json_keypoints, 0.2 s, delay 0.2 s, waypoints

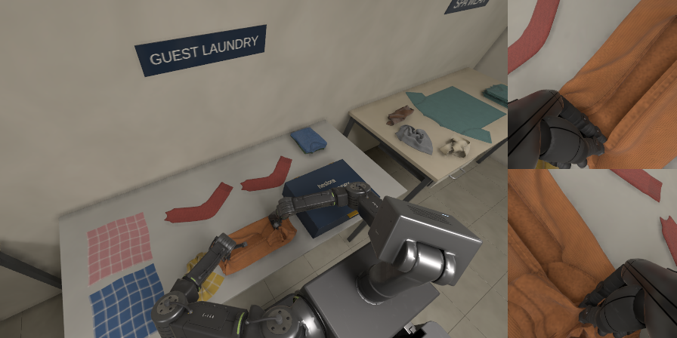R 442 -72 67, -41 -11 -91, 88 23 -42, 0, tips 14 39 104, 19 46 107, 3 39 106, -11 38 102, -23 40 92. L 426 197 53, -42 4 -91, -90 8 42, 0, tips 12 -39 104, 18 -44 106, 3 -42 105, -11 -38 102, -23 -40 91. Base. Camera 86 314 1116, 54 -34 -77, -49 -87 5
{"right": {"points": [490.9, -59.7, 176.1, 433.0, -74.7, 71.6, 450.5, -70.0, 63.2], "thumb": [14.2, 39.0, 104.0], "index": [18.8, 46.3, 106.7], "middle": [2.8, 38.6, 106.1], "ring": [-10.8, 38.3, 102.3], "little": [-22.8, 40.3, 92.0]}, "left": {"points": [476.3, 192.8, 162.0, 416.9, 198.2, 57.4, 435.0, 196.6, 49.0], "thumb": [12.3, -39.2, 103.9], "index": [18.4, -44.2, 106.1], "middle": [3.3, -42.0, 105.4], "ring": [-10.8, -37.7, 102.5], "little": [-23.5, -39.8, 91.5]}, "base": [0.0, 0.0, 0.000]}

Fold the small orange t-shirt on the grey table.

{"right": {"points": [518.7, -56.3, 140.0, 450.1, -74.5, 42.7, 466.9, -70.0, 32.1], "thumb": [20.8, 79.9, 72.0], "index": [14.8, 16.9, 90.5], "middle": [5.5, 24.4, 96.7]}, "left": {"points": [499.9, 192.5, 134.8, 429.8, 198.4, 37.1, 446.9, 196.8, 26.8], "thumb": [20.1, -80.7, 72.1], "index": [14.8, -16.4, 90.1], "middle": [5.1, -27.8, 97.2], "little": [-23.4, -40.3, 91.5]}, "base": [0.3, 0.0, -0.001]}
